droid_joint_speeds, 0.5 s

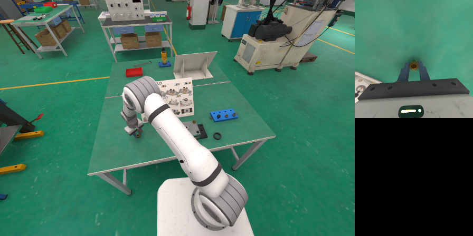R joints -40 56 89 0 35 -5, 518 383 830, 0 1 -100, -70 72 0, 24. Torso joints 574. Base. Camera 1 144 1601, 64 -5 -76, -8 -100 0

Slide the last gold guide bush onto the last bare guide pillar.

[0.06, -0.20, 0.18, 0.00, 0.02, -0.06, 0.99, 0.000, 0.000, 0.000, 0.000]
